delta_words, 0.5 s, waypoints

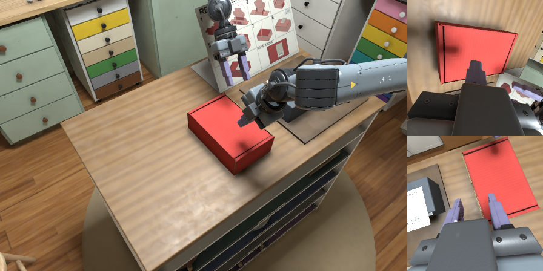R 105 623 728, 28 75 -60, -89 -3 -46, 48. L 110 629 561, -34 89 30, -51 -44 74, 0. Base. Camera 787, 0 78 63, 100 0 0

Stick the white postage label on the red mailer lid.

R right 66 up 11 away 62 tipnear 15 ccw 44 tipleft 30 L left 4 up 7 near 20 tipaway 4 tipright 3 open 1 B500500500
